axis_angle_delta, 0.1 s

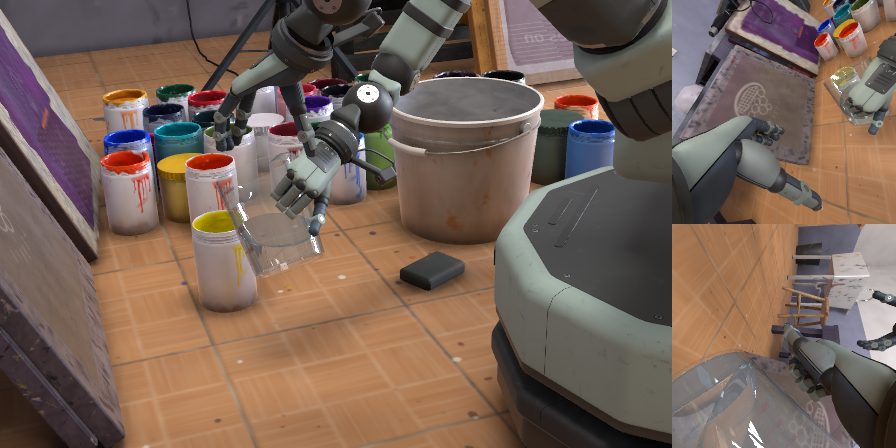R 554 69 206, 59 35 -73, -30 93 20, 0, tips 55 81 65, 19 39 55, 5 38 51, -10 36 46. L 479 195 365, 0 0 -100, -100 0 0, 81, tips 13 10 103, 18 -89 104, 3 -89 105, -11 -90 102. Camera -35 1045 710, 42 -81 -41, -90 -44 -4

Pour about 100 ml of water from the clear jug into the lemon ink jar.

right position: 1.1 0.0 0.6; rotation: -0.06 0.11 -0.99 2.1; thumb: -0.1 -0.1 0.1; index: 0.0 0.1 -0.2; middle: 0.0 0.2 -0.2; ring: 0.0 0.1 -0.2
left position: 0.0 0.0 0.0; rotation: 0.43 -0.90 0.01 0.1
